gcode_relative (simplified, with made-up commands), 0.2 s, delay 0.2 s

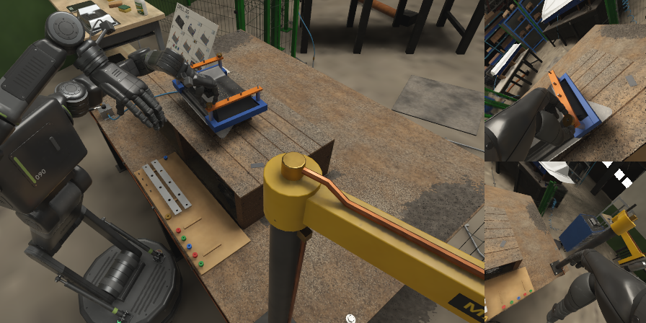R 431 71 639, 0 0 -100, 100 0 0, 96, tips 15 -12 123, 21 106 124, 4 106 125, -13 107 122, -28 104 102. L 406 459 397, 0 0 -100, -67 -74 0, 13, tips 16 -28 124, 15 -66 125, 6 -45 75, -10 -41 67, -22 -40 60. Base. Camera 885 -399 1090, -27 63 -73, 94 33 -5

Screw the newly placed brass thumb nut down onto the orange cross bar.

T2 G91 G1 X0.0 Y0.0 Z0.0 A0.0 B0.0 C0.0 S0.0
T2 M100 (thumb) -3.4 -0.6 0.3
T2 M100 (index) 2.2 1.2 0.2
